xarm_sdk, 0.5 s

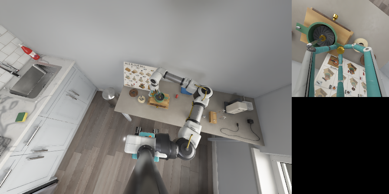R 497 -20 142, 0 0 -100, 15 99 0, 30, tips 0 -21 199, 19 11 199, -18 11 199. Base. Camera 43 1 1073, 40 5 -91, 11 -99 0
arm.set_servo_cartesian([497.2, -20.1, 141.8, 179.8, -0.2, 171.1])
arm.set_gripper_position(145)
arm.move_thumb(0.0, -21.0, 199.3)
arm.move_index(19.3, 10.8, 199.4)
arm.move_middle(-17.6, 10.9, 199.2)
base.move(0.0, 0.0, 0.0)

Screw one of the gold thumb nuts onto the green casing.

arm.set_servo_cartesian([497.2, -20.3, 140.6, 179.8, -0.3, 176.7])
arm.set_gripper_position(177)
arm.move_thumb(0.0, -23.9, 199.3)
arm.move_index(21.7, 11.9, 199.4)
arm.move_middle(-21.4, 12.3, 199.2)
base.move(-0.1, 0.0, 0.0)
